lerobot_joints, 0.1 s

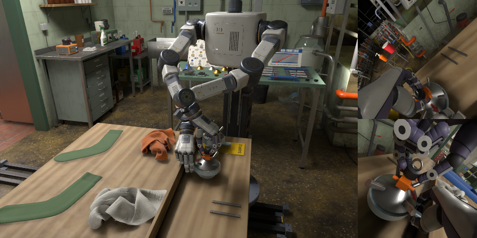R joints 70 -1 -119 49 -147 24 -97, 677 73 23, 14 11 -98, 91 37 18, 13, tips 16 32 124, 24 60 125, 7 60 125, -11 43 56, -22 42 51. L joints 67 0 -74 36 37 -106 132, 653 140 119, 0 0 -100, 13 -99 0, 24, tips 15 -26 124, 24 -64 125, 6 -65 125, -10 -40 66, -22 -39 60. Torso joints 798. Base. Camera 1494 517 662, -78 -47 -41, -51 86 -2
{"right_j1.pos": 70.5, "right_j2.pos": -0.8, "right_j3.pos": -119.4, "right_j4.pos": 48.8, "right_j5.pos": -147.1, "right_j6.pos": 23.5, "right_j7.pos": -97.4, "right_grip.pos": 13, "right_thumb_x.pos": 15.6, "right_thumb_y.pos": 32.2, "right_thumb_z.pos": 124.3, "right_index_x.pos": 23.8, "right_index_y.pos": 60.0, "right_index_z.pos": 125.5, "right_middle_x.pos": 7.2, "right_middle_y.pos": 60.2, "right_middle_z.pos": 124.9, "right_ring_x.pos": -10.6, "right_ring_y.pos": 42.6, "right_ring_z.pos": 56.1, "right_little_x.pos": -21.9, "right_little_y.pos": 41.6, "right_little_z.pos": 51.2, "left_j1.pos": 67.5, "left_j2.pos": -0.4, "left_j3.pos": -74.3, "left_j4.pos": 36.4, "left_j5.pos": 36.9, "left_j6.pos": -106.3, "left_j7.pos": 131.8, "left_grip.pos": 25, "left_thumb_x.pos": 15.1, "left_thumb_y.pos": -26.1, "left_thumb_z.pos": 124.1, "left_index_x.pos": 23.9, "left_index_y.pos": -64.3, "left_index_z.pos": 125.1, "left_middle_x.pos": 6.2, "left_middle_y.pos": -65.1, "left_middle_z.pos": 125.3, "left_ring_x.pos": -9.8, "left_ring_y.pos": -40.1, "left_ring_z.pos": 65.9, "left_little_x.pos": -21.5, "left_little_y.pos": -39.0, "left_little_z.pos": 59.8, "t1.pos": 797.7, "forward.pos": 0.0, "left.pos": 0.0, "turn_left.pos": 0.0}

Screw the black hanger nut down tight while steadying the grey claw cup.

{"right_j1.pos": 70.5, "right_j2.pos": -0.8, "right_j3.pos": -119.4, "right_j4.pos": 48.9, "right_j5.pos": -147.1, "right_j6.pos": 23.5, "right_j7.pos": -97.5, "right_grip.pos": 0, "right_thumb_x.pos": 16.5, "right_thumb_y.pos": 49.1, "right_thumb_z.pos": 118.8, "right_index_x.pos": 22.1, "right_index_y.pos": 49.8, "right_index_z.pos": 122.0, "right_middle_x.pos": 6.5, "right_middle_y.pos": 54.6, "right_middle_z.pos": 122.7, "right_ring_x.pos": -10.8, "right_ring_y.pos": 42.9, "right_ring_z.pos": 55.8, "right_little_x.pos": -21.2, "right_little_y.pos": 41.0, "right_little_z.pos": 51.7, "left_j1.pos": 66.9, "left_j2.pos": 9.2, "left_j3.pos": -80.8, "left_j4.pos": 56.4, "left_j5.pos": 36.6, "left_j6.pos": -101.8, "left_j7.pos": 121.4, "left_grip.pos": 24, "left_thumb_x.pos": 15.0, "left_thumb_y.pos": -27.8, "left_thumb_z.pos": 123.6, "left_index_x.pos": 23.8, "left_index_y.pos": -63.2, "left_index_z.pos": 125.0, "left_middle_x.pos": 6.3, "left_middle_y.pos": -63.0, "left_middle_z.pos": 124.4, "left_ring_x.pos": -9.8, "left_ring_y.pos": -40.2, "left_ring_z.pos": 66.0, "left_little_x.pos": -21.4, "left_little_y.pos": -39.0, "left_little_z.pos": 60.0, "t1.pos": 797.6, "forward.pos": 0.0, "left.pos": 0.0, "turn_left.pos": 0.0}
